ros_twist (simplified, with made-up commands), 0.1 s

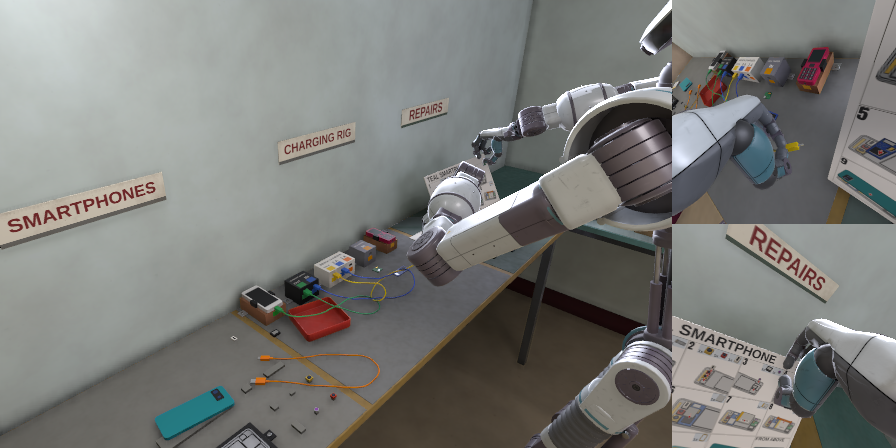R 719 -444 281, 26 0 -97, 95 -17 26, 4, tips 24 41 133, 27 76 136, 9 54 93. L 612 -95 82, -12 -20 -97, -46 -86 23, 0, tips 24 -49 133, 28 -66 135, 8 -56 79. Base. Camera -235 1059 825, 70 -57 -44, -63 -78 0

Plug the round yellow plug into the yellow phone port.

right_twist: {linear: {x: 0.000, y: 0.000, z: 0.000}, angular: {x: 0.00, y: 0.00, z: 0.00}}
right_gripper: {position: 0.004}
right_thumb: {thumb_x: 0.000, thumb_y: 0.000, thumb_z: 0.000}
right_index: {index_x: 0.000, index_y: 0.000, index_z: 0.000}
right_middle: {middle_x: 0.000, middle_y: 0.000, middle_z: 0.000}
left_twist: {linear: {x: 0.051, y: 0.073, z: -0.009}, angular: {x: -0.11, y: 0.10, z: 0.71}}
left_gripper: {position: 0.000}
left_thumb: {thumb_x: 0.000, thumb_y: 0.000, thumb_z: 0.000}
left_index: {index_x: 0.000, index_y: 0.000, index_z: 0.000}
left_middle: {middle_x: 0.000, middle_y: 0.000, middle_z: 0.000}
cmd_vel: {linear: {x: 0.000, y: 0.000}, angular: {z: 0.00}}
